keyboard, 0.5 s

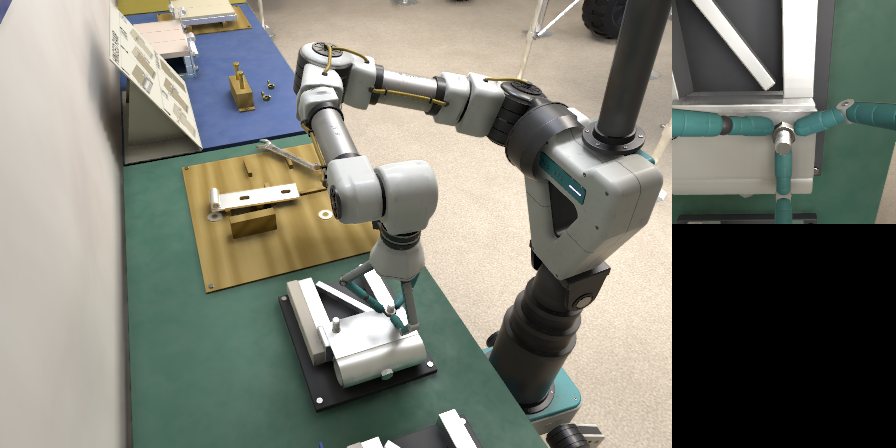R 97 689 518, 0 100 0, 98 0 -19, 20, tips 0 -16 167, 13 8 167, -15 8 167. Base. Camera 730, 0 66 75, 100 0 0

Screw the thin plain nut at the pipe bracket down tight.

> w1 q65 z6 thumb 0 -1 1 index 2 2 1 middle -1 0 1
